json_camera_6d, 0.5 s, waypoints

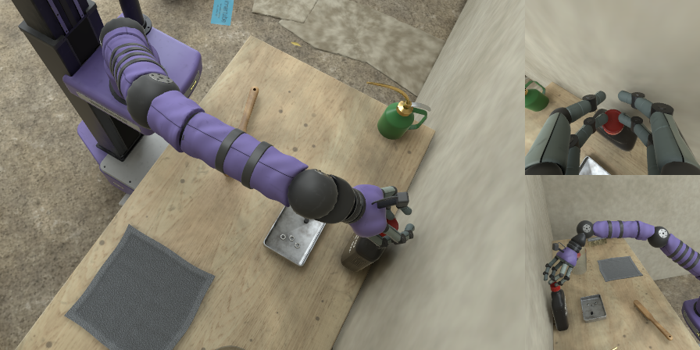R 259 88 820, 73 23 64, 3 93 -37, 17, tips 18 -17 147, 18 16 146, -18 16 146, -18 -15 146. Camera 1034, 6 -36 -93
{"arm": {"position": [0.259, 0.088, 0.820], "rotation": [0.685, -0.286, -0.671, 0.027, 0.929, -0.369], "gripper": 0.017, "thumb": [0.018, -0.017, 0.147], "index": [0.018, 0.016, 0.146], "middle": [-0.018, 0.016, 0.146], "ring": [-0.018, -0.015, 0.146]}}

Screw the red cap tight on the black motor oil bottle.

{"arm": {"position": [0.259, 0.097, 0.834], "rotation": [0.667, -0.085, -0.740, -0.294, 0.883, -0.367], "gripper": 0.017, "thumb": [0.018, -0.016, 0.146], "index": [0.018, 0.016, 0.147], "middle": [-0.018, 0.017, 0.146], "ring": [-0.018, -0.018, 0.147]}}
